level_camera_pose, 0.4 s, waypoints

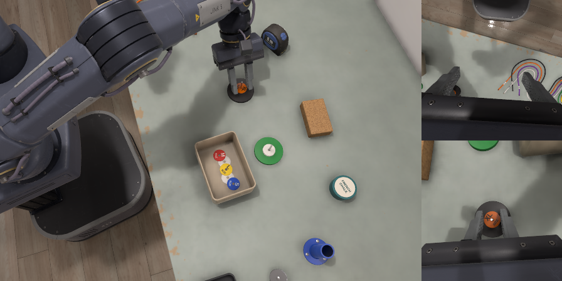R 77 709 400, 16 87 -47, -95 0 -32, 29. L -192 514 450, 0 100 0, -45 0 89, 110. Camera 738, 0 94 34, 100 0 0
R519677350516587453405500468029 L452628363500600500455500589110

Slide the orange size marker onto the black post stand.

R519679350516587453405500467039
